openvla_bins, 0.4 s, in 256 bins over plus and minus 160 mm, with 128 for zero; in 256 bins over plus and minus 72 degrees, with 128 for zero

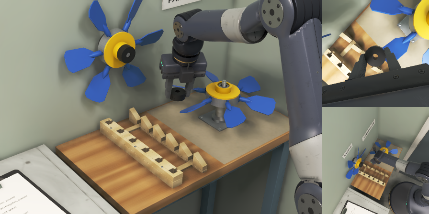R 45 -40 1427, -12 68 72, 97 -7 23, 42. Base. Camera 831, 5 -86 -52

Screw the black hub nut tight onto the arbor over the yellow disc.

189 95 147 128 140 135 76 128 128 128
